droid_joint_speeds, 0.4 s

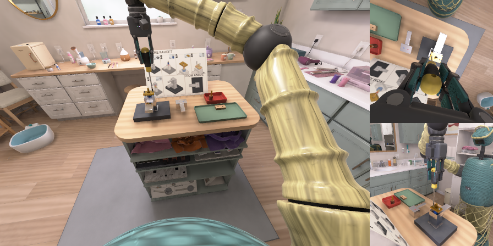R joints 115 7 95 66 110 108 -124, 772 115 301, 0 0 -100, -14 99 0, 31. Torso joints 503. Base. Camera 132 -34 463, 76 -2 -65, -4 -100 -2

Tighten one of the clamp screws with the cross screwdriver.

[0.11, -0.01, -0.20, -0.02, 0.17, -0.11, 1.78, 0.81, -0.001, 0.000, 0.000, 0.000]
